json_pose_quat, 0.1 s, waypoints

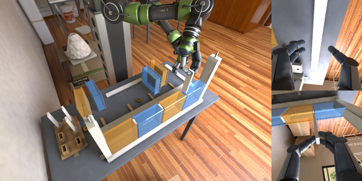R 561 66 310, 34 6 -94, 0 100 7, 4, tips 0 -9 144, 12 11 146, -12 12 146. L 327 299 49, 0 -4 -100, -1 100 -4, 62, tips 0 40 146, 12 -39 146, -12 -39 147. Base. Camera 834 -374 706, -58 34 -74, 53 85 -3
{"right": {"position": [0.561, 0.066, 0.310], "rotation": [0.173, 0.006, 0.984, 0.033], "gripper": 0.004, "thumb": [0.000, -0.009, 0.144], "index": [0.012, 0.011, 0.146], "middle": [-0.012, 0.012, 0.146]}, "left": {"position": [0.327, 0.299, 0.049], "rotation": [0.000, 0.003, -1.000, 0.019], "gripper": 0.062, "thumb": [0.000, 0.040, 0.146], "index": [0.012, -0.039, 0.146], "middle": [-0.012, -0.039, 0.147]}, "base": [0.000, 0.000, 0.000]}

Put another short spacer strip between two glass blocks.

{"right": {"position": [0.561, 0.066, 0.296], "rotation": [0.173, 0.008, 0.984, 0.036], "gripper": 0.000, "thumb": [0.000, 0.016, 0.130], "index": [0.012, -0.011, 0.135], "middle": [-0.012, -0.010, 0.135]}, "left": {"position": [0.327, 0.298, 0.049], "gripper": 0.063, "thumb": [0.000, 0.041, 0.145], "index": [0.012, -0.040, 0.146]}}
